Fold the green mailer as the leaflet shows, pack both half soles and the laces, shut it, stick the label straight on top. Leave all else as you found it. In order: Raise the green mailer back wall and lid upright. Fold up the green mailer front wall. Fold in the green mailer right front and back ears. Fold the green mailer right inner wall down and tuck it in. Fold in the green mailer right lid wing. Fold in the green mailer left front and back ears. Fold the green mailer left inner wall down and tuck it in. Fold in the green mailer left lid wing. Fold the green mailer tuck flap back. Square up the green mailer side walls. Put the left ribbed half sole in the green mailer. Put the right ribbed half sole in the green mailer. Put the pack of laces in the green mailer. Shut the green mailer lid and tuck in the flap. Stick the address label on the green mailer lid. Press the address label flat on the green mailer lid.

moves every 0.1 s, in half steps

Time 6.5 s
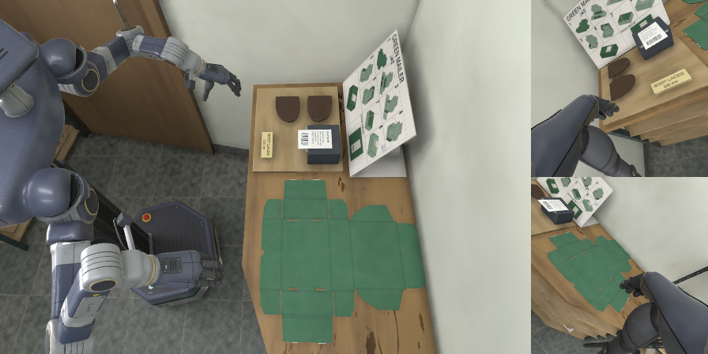C563 R441711295500600500598500521096t515488623i521606624m504606625r487607622l472604602e372717260 L441751456494600499402493479096t515512623i521394624m504394625r487393622l472396602e364726501

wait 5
L496498502
hold
hold
hold
R502502504
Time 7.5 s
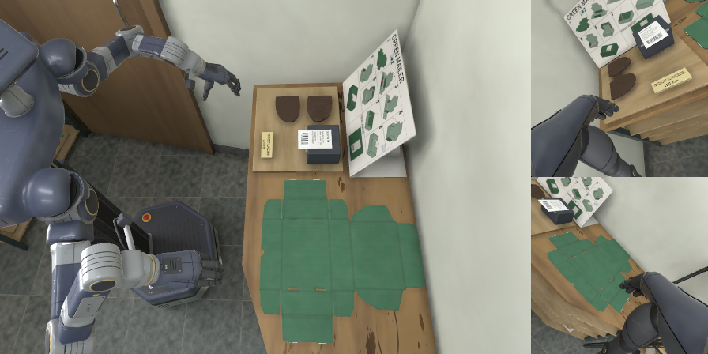C563 R441711295500600500598500521096t515488623i521606624m504606625r487607622l472604602e372717260 L440751457493600499403493479096t515512623i521394624m504394625r487393622l472396602e363726501

R513512514501502502500
R531528530503504505500
R550544550503504507500
R561560573503506507500 L498500501
